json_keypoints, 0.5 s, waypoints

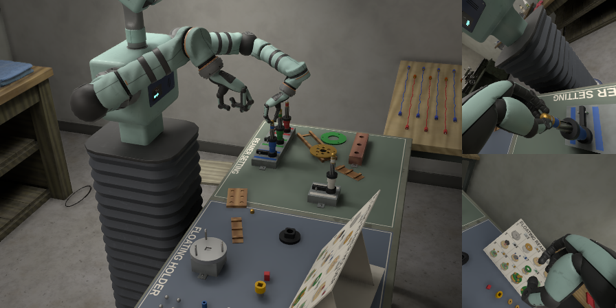R 458 -334 1391, 0 0 -100, 100 0 0, 14, tips 14 21 91, 14 58 92, 5 36 62. L 382 273 1080, 0 0 -100, 73 68 0, 6, tips 14 -31 104, 20 -50 105, 4 -50 105. Base. Camera 887 -1475 1952, -32 81 -49, 94 35 -3
{"right": {"points": [457.6, -334.5, 1511.5, 440.8, -334.2, 1391.4, 474.8, -334.2, 1391.5], "thumb": [14.2, 20.7, 90.8], "index": [14.3, 58.1, 92.0], "middle": [5.2, 36.4, 62.0]}, "left": {"points": [381.8, 273.1, 1200.0, 391.3, 281.4, 1080.0, 372.4, 263.7, 1080.1], "thumb": [13.5, -31.3, 104.4], "index": [20.3, -49.7, 105.1], "middle": [4.5, -49.8, 105.2]}, "base": [0.0, 0.0, 0.000]}

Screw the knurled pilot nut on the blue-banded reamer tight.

{"right": {"points": [456.3, -332.8, 1512.2, 439.4, -332.7, 1392.1, 473.9, -332.7, 1392.2], "thumb": [14.3, 19.9, 90.6], "index": [14.3, 58.2, 91.9], "middle": [5.2, 36.4, 62.1]}, "left": {"points": [381.6, 273.5, 1200.8, 388.9, 280.1, 1080.8, 374.6, 266.1, 1080.8], "thumb": [11.5, -39.3, 101.4], "index": [19.3, -45.7, 104.1], "middle": [5.5, -45.9, 103.4]}}
